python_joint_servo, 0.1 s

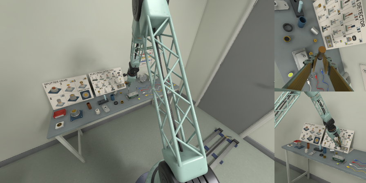R joints 14 39 108 94 5 8, 925 -201 179, 54 -5 -84, 75 -42 51, 26. Torso joints 152. Base. Camera 56 168 776, 69 -39 -61, -49 -87 0
arm.servo_j([0.252, 0.683, 1.893, 1.644, 0.084, 0.147])
arm.gripper.move(0.026)
torso.move(0.152)
base.move(0.000, 0.000, 0.000)

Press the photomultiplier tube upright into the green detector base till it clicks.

arm.servo_j([0.295, 0.674, 1.944, 1.846, 0.173, 0.214])
arm.gripper.move(0.000)
